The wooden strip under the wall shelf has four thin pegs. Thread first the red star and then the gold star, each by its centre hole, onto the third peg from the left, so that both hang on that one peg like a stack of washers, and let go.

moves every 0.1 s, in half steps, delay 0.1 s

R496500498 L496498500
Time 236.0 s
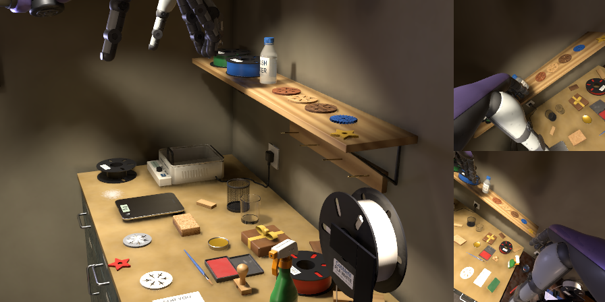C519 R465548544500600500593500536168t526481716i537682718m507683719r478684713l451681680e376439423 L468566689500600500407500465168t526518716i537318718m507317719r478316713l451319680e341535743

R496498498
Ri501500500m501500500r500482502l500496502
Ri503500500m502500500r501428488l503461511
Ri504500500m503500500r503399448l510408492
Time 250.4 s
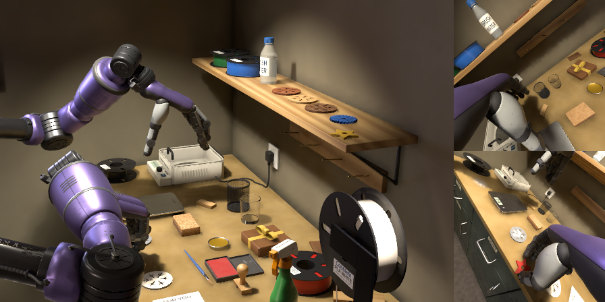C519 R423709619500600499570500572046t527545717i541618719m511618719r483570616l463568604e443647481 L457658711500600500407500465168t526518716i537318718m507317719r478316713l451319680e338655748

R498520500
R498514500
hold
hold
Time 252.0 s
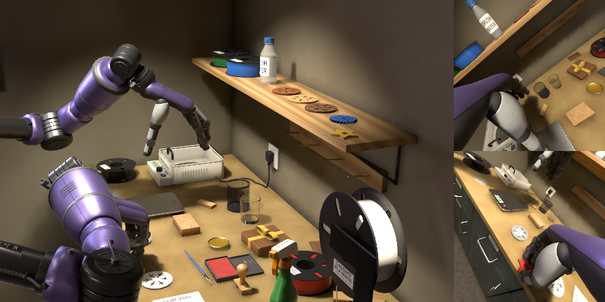C519 R422712619500600499570501572036t526548718i542609719m511612719r483570616l463568604e442649480 L457658711500600500406500465168t526518716i537318718m507317719r478316713l451319680e338655748

Rt500507499i500495500m500495500
Rt500507500i500494500m500495500
Ri500494500m500495500
Rt500508499i500494500m500495500
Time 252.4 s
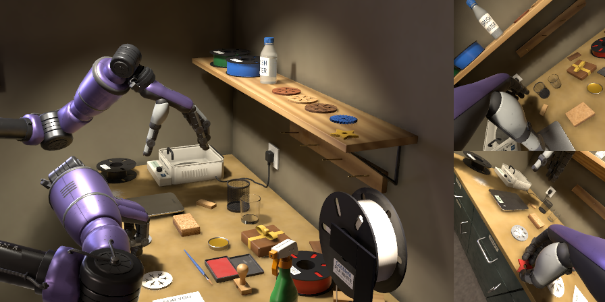C519 R422712619500600500570501572027t526551719i542603720m511605719r483570616l463568604e442649480 L457658711500600500406500465168t526518716i537318718m507317719r478316713l451319680e338655748

Rt500503499i500494500m500494500
Ri499493500m500494500
Ri499492499m500494499
Ri499493499m500493499
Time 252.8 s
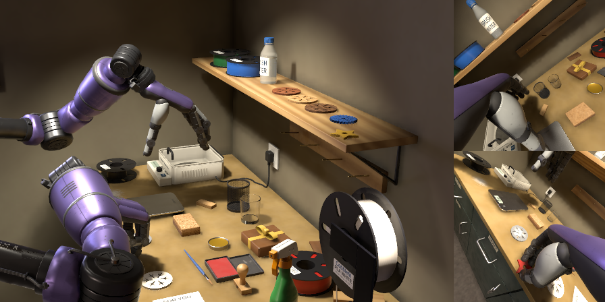C519 R423712619500600500570500572022t526551719i542597721m511600720r483570616l463568604e442649480 L457659711500600500406500465168t526518716i537318718m507317719r478316713l451319680e338655748

Ri499496499m500493499
Rt500505499i499497499m500499499
Rt501508498i500497499m500498498r500500499l501500499
Rt501510498i499496499m500497498r500501495l501501496
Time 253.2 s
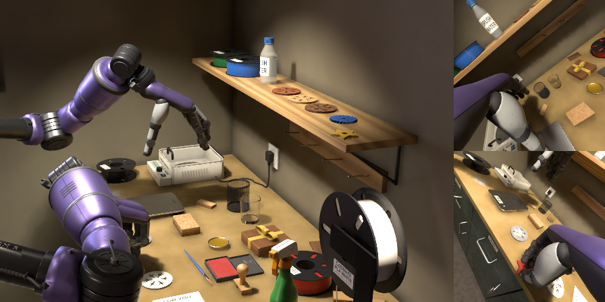C519 R423712619500600500570500572016t525552718i541593720m511597720r483570616l463568604e442649480 L457658711500600500407500465168t526518716i537318718m507317719r478316713l451319680e338655748

Rr500500495l501501495
Rt501508498r500500495l501501496
Rt501509498i499496498m500495498r500500495l501501496
Rt501510498r500501495l501501496
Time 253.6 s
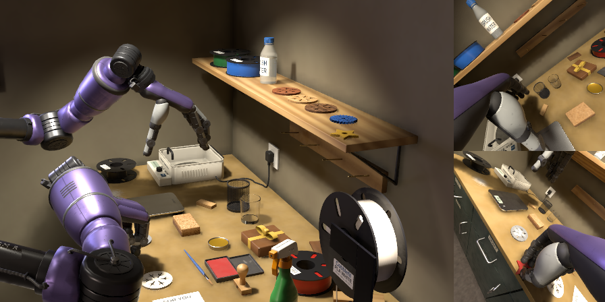C519 R423712619500600500570500572013t526555717i542592720m511597720r483570610l463570599e442649480 L457658711500600500406500465168t526518716i537318718m507317719r478316713l451319680e338655748

Ri499495498r500501495l500501496
Rr499501495l500501496
Rr499501495l500501496
hold
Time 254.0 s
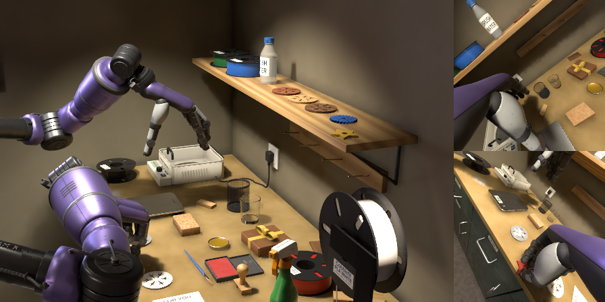C519 R423712619500600500570500572013t526555718i542592719m511597720r483571603l462571593e442649480 L457658711500600500406500465168t526518716i537318718m507317719r478316713l451319680e338655748

Rr500502497l500501497
hold
Rr499502498l500501498
Rr499502498
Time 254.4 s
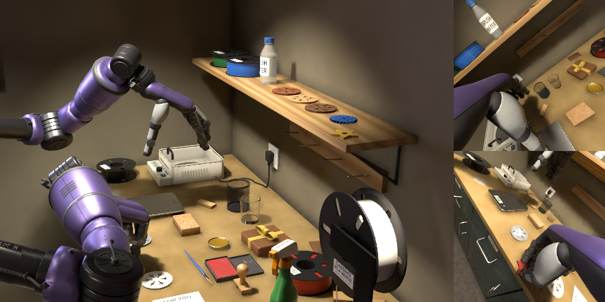C519 R423712619500600500570500572013t526555718i542592719m511597720r483573599l462573590e442649480 L457658711500600500406500465168t526518716i537318718m507317719r478316713l451319680e338655748

hold
hold
R496500498500498500500
R496488498
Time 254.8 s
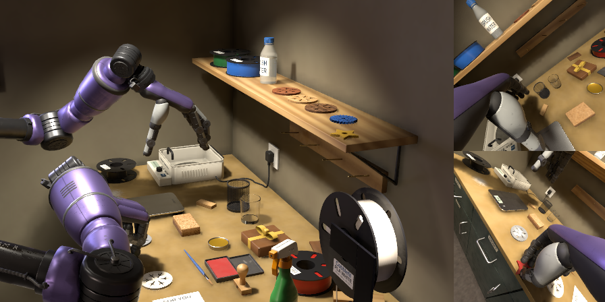C519 R423712619500600500570500572013t526555718i542592719m511597720r482574598l461573589e442649480 L457658711500600500406500465168t526518716i537318718m507317719r478316713l451319680e338655748

R500466500
R502442500502502498500t501507499i499497499m499496498r500502500
R508428497504506498500t501508498m499495498
R518426497506510498500t501507498
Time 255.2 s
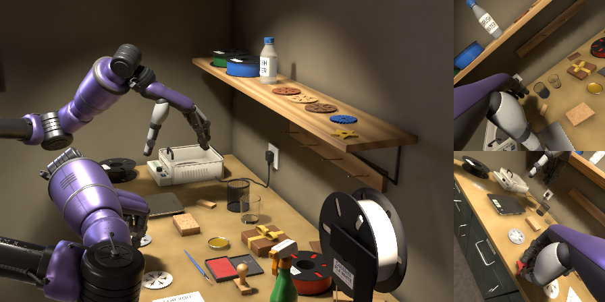C519 R423703619501600501570499571012t526556718i542592719m511597720r482575598l461573589e443645480 L457658711500600500406500465168t526518716i537318718m507317719r478316713l451319680e338655748

R534428493510514497500t501507498
R547430490512520493500t501508498i498496499m500495498
R557440490516526493500t501509498
R561452489517528491500e496512476
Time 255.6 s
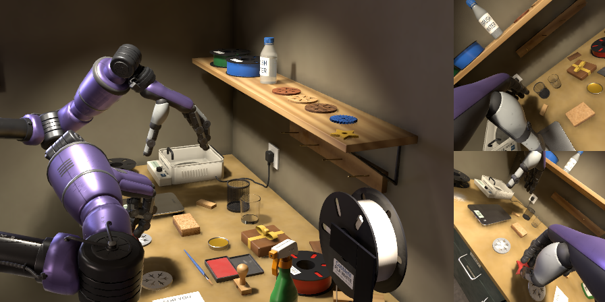C519 R432688618505599510579490561011t526557717i542592720m510596720r483576598l461573589e444639477 L457658711500600500406500465168t526518716i537318718m507317719r478316713l451319680e338655748

R565460489519528491500i499495498
R565462489519528491500
R565462489519530489500
R563462489517530489500
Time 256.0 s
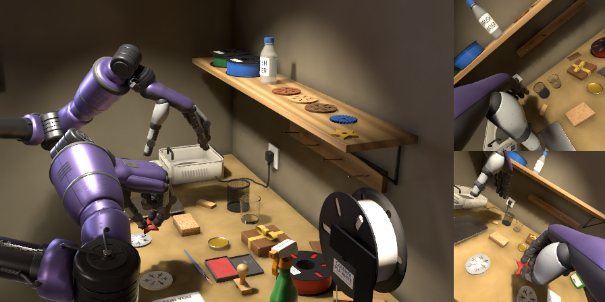C519 R448679617514596523589478540011t527557718i542592720m510596720r483576598l461573589e443640472 L457659711500600500406500465168t526518716i537318718m507317719r478316713l451319680e338655748

R563462489517530489500
R564462491519530489500
R564462491519528489500
R564462491517530489500e505494508
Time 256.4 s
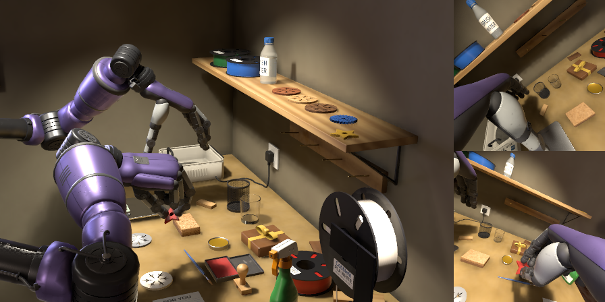C519 R463670615526591533593468516011t527557718i542592720m510596720r483576598l461573589e442641471 L457659711500600500406500465168t526518716i537318718m507317719r478316713l451319680e338655748

R564462491519530489500e507464512
R562462493519530489500e509446513
R562462493517530489500e510438521
R562462493517530491500e510436523
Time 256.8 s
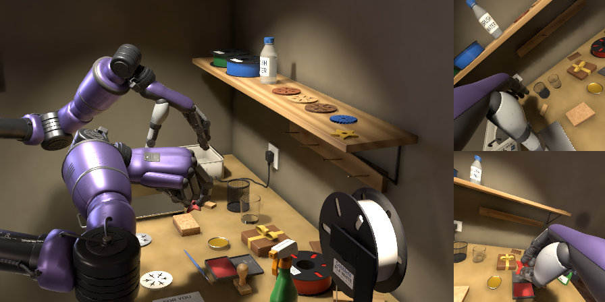C519 R479662614540583539591461490011t527557718i542592720m510596720r483576598l461573589e444634472 L457658711500600500407500465168t526518716i537318718m507317719r478316713l451319680e338655748

R564460493517530491500e508436529
R564462491517530491500e507438534
R564460493517530491500e505438540
R562460493517530491500e503442546
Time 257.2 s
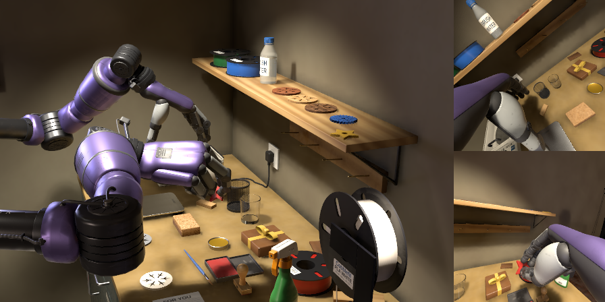C519 R494653613554574541583459464011t527557718i542592720m510596720r483576598l461573589e445619477 L457659711500600500407500464168t526518716i537318718m507317719r478316713l451319680e338655748

R562460493517530491500e500438554
R562462495517528491500e498440558 Le507504491
R560460496515528491500e496442560 Le511504491
R552470494514526495500e495450563
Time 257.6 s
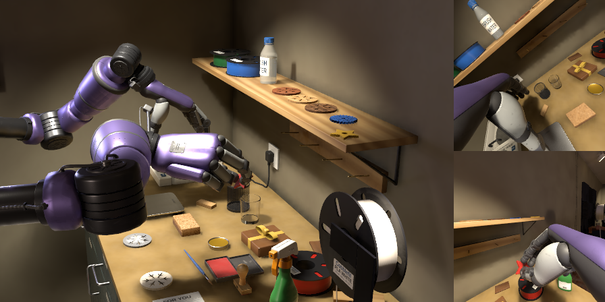C519 R509644612567563538570461441011t527557718i542592720m510596720r483576598l461573589e444604485 L457658711500600500407500464168t526518716i537318718m507317719r478316713l451319680e338654748

R550464498514524493500e493452563
R538470495512520495500e494468555
R530476498508516495500e494474549
R526484498506512498500e492472549
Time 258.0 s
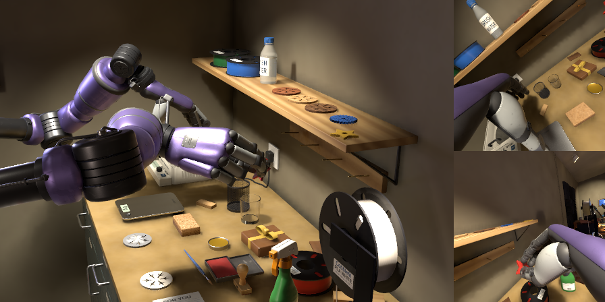C519 R521638611576556533558465426011t527557718i542592720m510596720r483576598l461573589e443593495 L457658711500600500407500464168t526518716i537318718m507317719r478316713l451319680e338655748

R516488499504510498500e493480541
R506488500502506498500e496492532
R502492498e500502522
Re501508518
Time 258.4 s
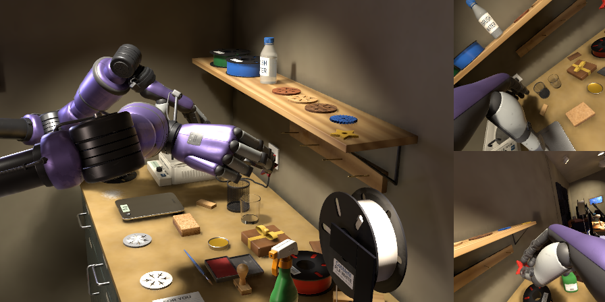C519 R525635611579554530552467422011t527557718i542592720m510596720r483576598l461573589e440586500 L457658711500600500406500465168t526518716i537318718m507317719r478316713l451319680e338655748

hold
R496498500
hold
hold
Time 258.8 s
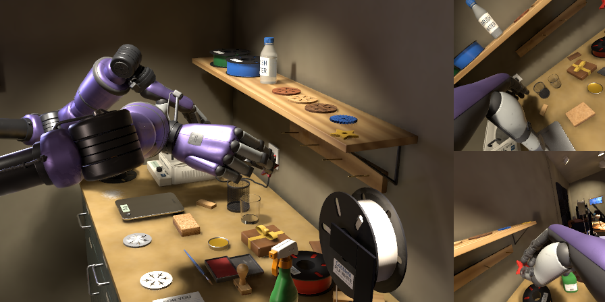C519 R525636611579554530553466422011t527557718i542592720m510596720r483576598l461573589e440585501 L457659711500600500406500465168t526518716i537318718m507317719r478316713l451319680e338655748

hold
hold
R500500504502500498500e502510522
R505500508504500494500e500506528
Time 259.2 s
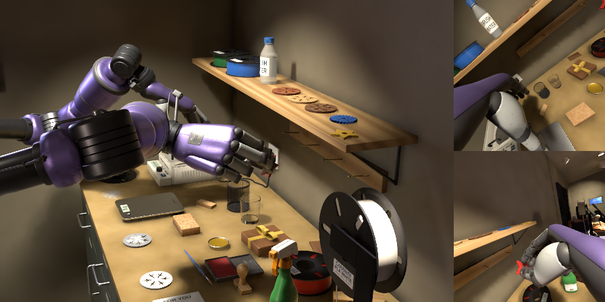C519 R525636611579554530553466422011t527557718i542592720m510596720r483576598l461573589e440585501 L457659711500600500407500465168t526518716i537318718m507317719r478316713l451319680e338655748

R511504513505500488500e497500540
R519508519507500483500e496502552
R526510526508502477500e497514566
R532510532510502473500e501536572
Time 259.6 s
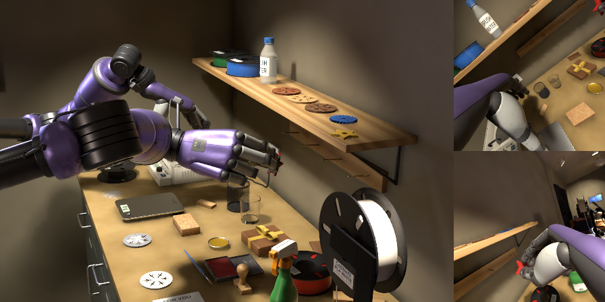C519 R529637615584544532549465420011t527557718i542592720m510596720r483576598l461573589e439582506 L457659711500600500407500464168t526518716i537318718m507317719r478316713l451319680e338655748

R533510536510500473500e505556572
R530512532510500473500e505564570
R526510528508500475500e503562564
R522508524508500479500e502564558
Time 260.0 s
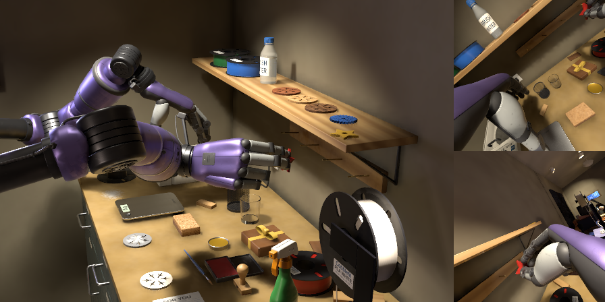C519 R538638623591523534541462417011t527557718i542592720m510596720r483576598l461573589e438588519 L457659711500600500407500464168t526518716i537318718m507317719r478316713l451319680e338655748

R518508521507500483500
R515506515505498486500
R509504509503498490500
R502500504504500494500
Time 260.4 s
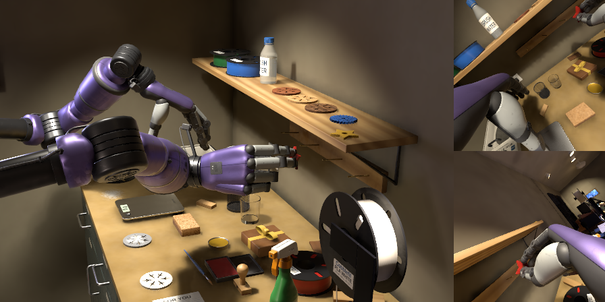C519 R542639628593510535536461415011t527557718i542592720m510596720r483576598l461573589e438596528 L457659711500600500407500464168t526518716i537318718m507317719r478316713l451319680e338655748

R498498502502500498500
R498498500
hold
hold
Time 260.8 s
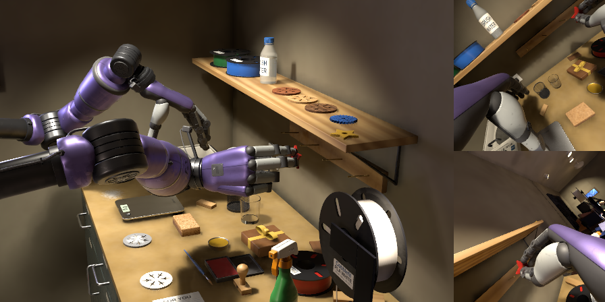C519 R543639628593508535535461415011t527557718i542592720m510596720r483576598l461573589e438598529 L457658711500600500406500465168t526518716i537318718m507317719r478316713l451319680e338655748

hold
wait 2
R506500502
R519504507
R533508514
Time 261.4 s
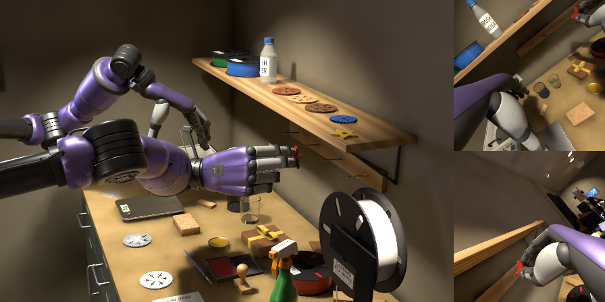C519 R544639629593508535535461415011t527557718i542592720m510596720r483576598l461573589e438598529 L457658711500600500406500465168t526518716i537318718m507317719r478316713l451319680e338655748

R543512517e491540543
R543512517
R537506515500498500500
R529506510
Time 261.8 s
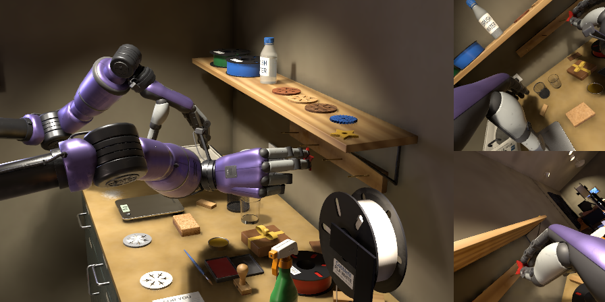C519 R553642633593508535535461415011t527557718i542592720m510596720r483576598l461573589e437603536 L457659711500600500407500464168t526518716i537318718m507317719r478316713l451319680e338655748

R523502508
R521500506
R518498505
R518500505
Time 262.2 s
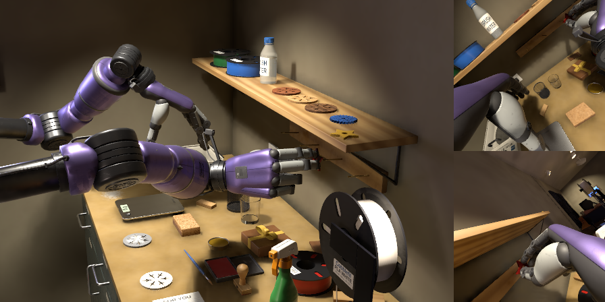C519 R560643635593508535535461415011t527557718i542592720m510596720r483576598l461573589e436607539 L457659711500600500407500464168t526518716i537318718m507317719r478316713l451319680e338655748

R517500507
R515500507
R510498503
R504498500
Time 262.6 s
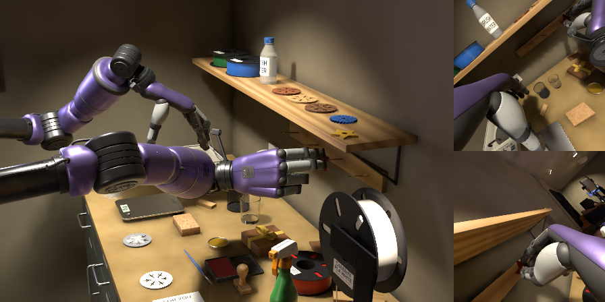C519 R564644637593508535536461415011t527557718i542592720m510596720r483576598l461573589e435609542 L457659711500600500407500464168t526518716i537318718m507317719r478316713l451319680e338655748

hold
hold
hold
R506498502
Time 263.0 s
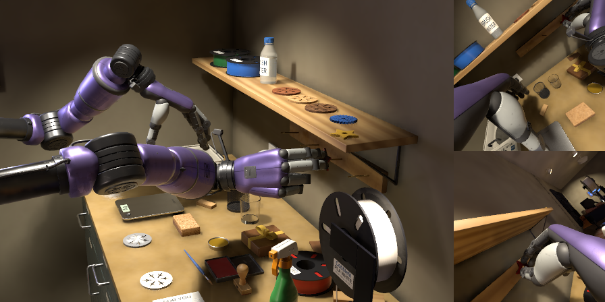C519 R565644637593508536536461415011t527557718i542592720m510596720r483576598l461573589e435610542 L457659711500600500406500465168t526518716i537318718m507317719r478316713l451319680e338655748

R514498505
R523500508
R529502510
R531500508
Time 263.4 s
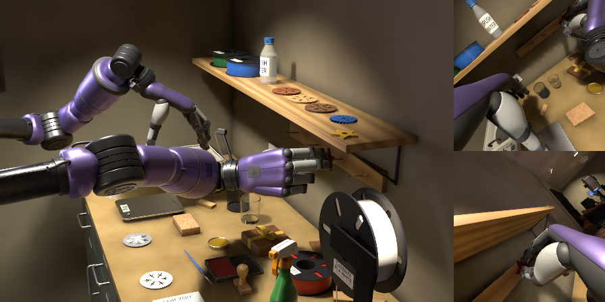C519 R569644639593508536536461415011t527557718i542592720m510596720r483576598l461573589e434612545 L457659711500600500407500464168t526518716i537318718m507317719r478316713l451319680e338655748

R525498508
R516498505
R508496501
R500498498
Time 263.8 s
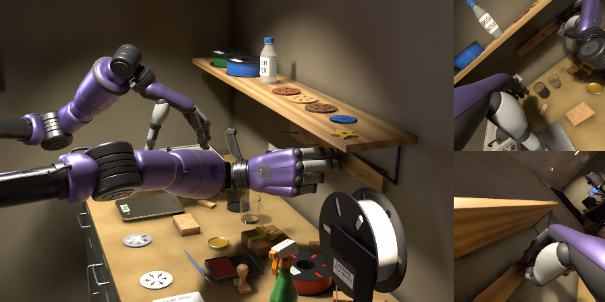C519 R576645641593508535536461415011t527557718i542592720m510596720r483576598l461573589e431618551 L457659711500600500407500464168t526518716i537318718m507317719r478316713l451319680e338655748

R496498498
hold
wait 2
Rt500507498i499498499m500497498r500499501l501499501
Rt500503499i500506500m500504499r499500505l501499502
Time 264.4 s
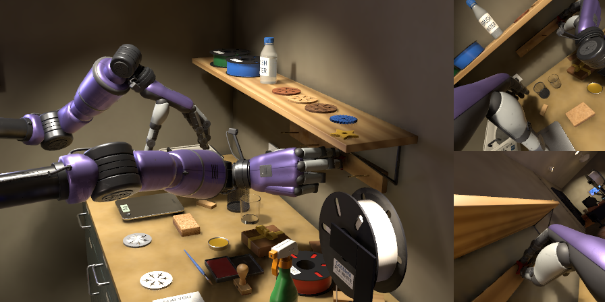C519 R576645642593508536536461415011t527557718i542592720m510596720r483576598l461573589e431618552 L457659711500600500406500465168t526518716i537318718m507317719r478316713l451319680e338655748

Rt500498500i500516501m501511500r500494510l501497508
Rt500495501i501514500m500511500r500497508l502496513
R496498496i499512500m500510500l501497510
Rt500497500r500500504l501499506
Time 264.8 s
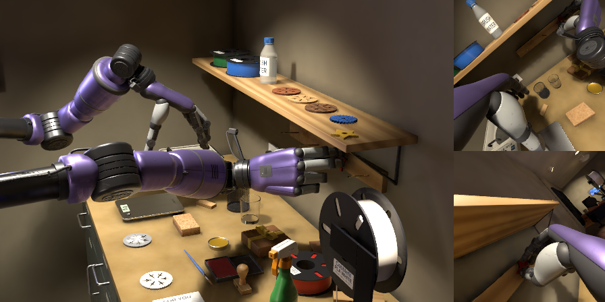C519 R576645642593508536536461415024t527555718i542605720m511606720r483571608l462569598e431618552 L457659711500600500406500465168t526518716i537318718m507317719r478316713l451319680e338655748

Ri499503500
Rr500500504l501500502
Rr500500504
hold
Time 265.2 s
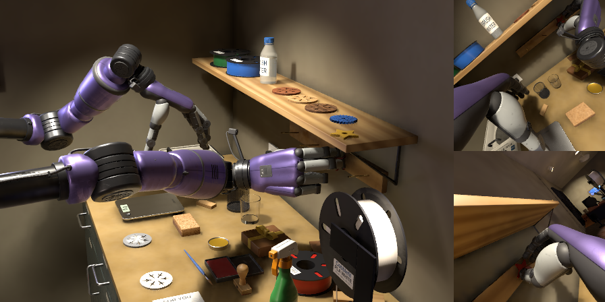C519 R576645642593508536536461415032t527553718i541611720m511611719r483571612l463568604e431618552 L457659711500600500406500465168t526518716i537318718m507317719r478316713l451319680e338655748

Rr500499502
hold
hold
R488496495t500493500i500507500m500507500
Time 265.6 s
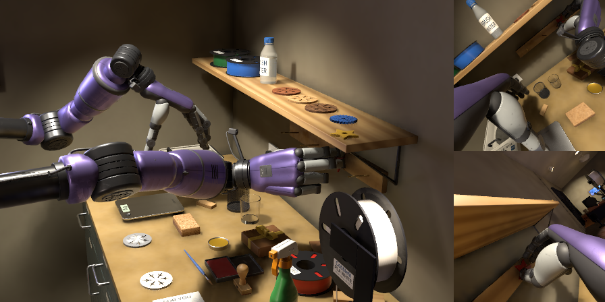C519 R576645642593508536536461415032t527553718i541611720m511612719r483570615l463568605e431618552 L457659711500600500406500465168t526518716i537318718m507317719r478316713l451319680e338655748

R477496492
R463494485
R449492482
R438490477498500500500
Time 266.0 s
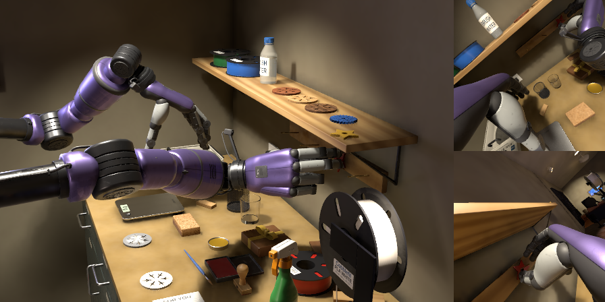C519 R572645640593508536536461415045t526546718i541618720m511618719r483570615l463568605e433614547 L457659711500600500406500465168t526518716i537318718m507317719r478316713l451319680e338655748

R434490473498498502500t500496500i500503500m500503500
R433490467494496504500t500495500i500504500m500504500
R433490461490494505500
R434490453485490509500i500502500
